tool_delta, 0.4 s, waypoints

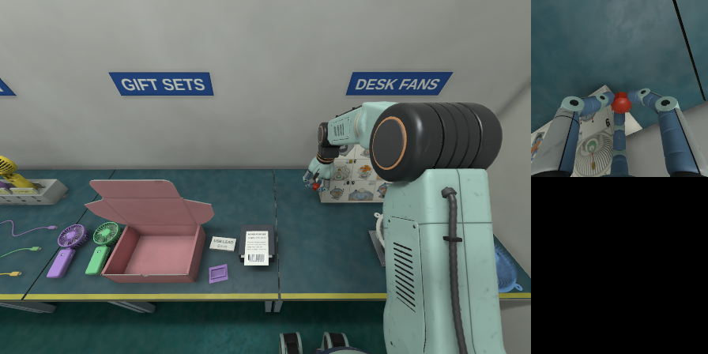R 205 601 497, 0 100 1, -43 -1 90, 22, tips 0 -16 145, 17 11 146, -17 10 145. Base. Camera 708, 0 74 67, 100 0 0

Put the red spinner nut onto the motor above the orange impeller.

R460415478501500446499t500528482i462479469m536479470
